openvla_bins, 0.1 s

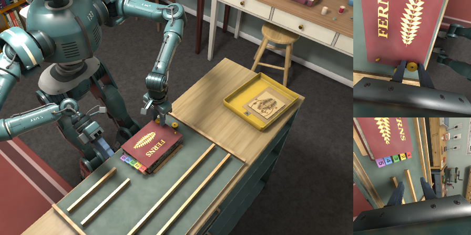R -241 129 1152, 61 78 14, 47 -21 -86, 43. L -72 10 1314, 0 65 76, -74 -52 44, 33. Base. Camera 1085, 0 -65 -76

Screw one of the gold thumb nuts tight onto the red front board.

128 128 128 128 128 128 100 128 128 128 128 101 96 76 128 128 128
